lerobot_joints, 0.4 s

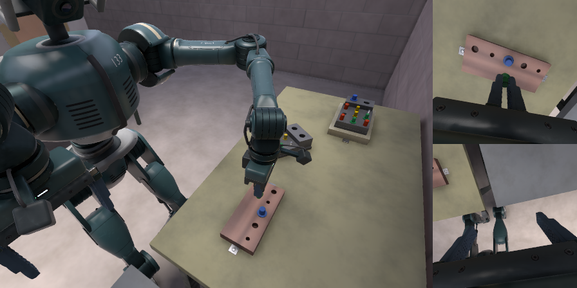R joints 125 63 -101 125 -66 97 -118, 339 -242 275, 0 0 -100, 0 -100 0, 110. L joints 93 26 -99 87 -87 82 -113, 499 97 110, 0 0 -100, 11 -99 0, 10. Torso joints 353. Base. Camera 625 -264 582, -44 63 -64, 84 54 -5
{"right_j1.pos": 124.7, "right_j2.pos": 62.6, "right_j3.pos": -101.1, "right_j4.pos": 124.5, "right_j5.pos": -65.7, "right_j6.pos": 97.5, "right_j7.pos": -118.0, "right_grip.pos": 100, "left_j1.pos": 92.6, "left_j2.pos": 25.9, "left_j3.pos": -99.1, "left_j4.pos": 87.3, "left_j5.pos": -87.4, "left_j6.pos": 82.3, "left_j7.pos": -112.9, "left_grip.pos": 9, "t1.pos": 353.0, "forward.pos": 0.0, "left.pos": 0.0, "turn_left.pos": 0.0}

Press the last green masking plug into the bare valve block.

{"right_j1.pos": 124.7, "right_j2.pos": 62.6, "right_j3.pos": -101.1, "right_j4.pos": 124.5, "right_j5.pos": -65.7, "right_j6.pos": 97.5, "right_j7.pos": -118.0, "right_grip.pos": 100, "left_j1.pos": 93.4, "left_j2.pos": 42.9, "left_j3.pos": -99.8, "left_j4.pos": 100.8, "left_j5.pos": -89.0, "left_j6.pos": 82.6, "left_j7.pos": -114.3, "left_grip.pos": 0, "t1.pos": 353.0, "forward.pos": -0.1, "left.pos": 0.1, "turn_left.pos": 0.0}
